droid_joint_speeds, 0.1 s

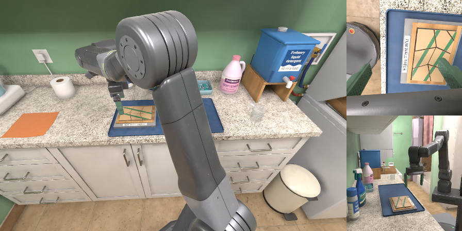R joints -78 36 63 0 80 -57, 240 541 1041, 1 1 -100, 70 71 1, 110. Torso joints 418. Camera -100 48 1466, 62 41 -67, 55 -84 0

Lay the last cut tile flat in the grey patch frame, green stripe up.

[-0.02, -0.05, 0.05, 0.00, 0.00, 0.02, 0.00, 0.000]
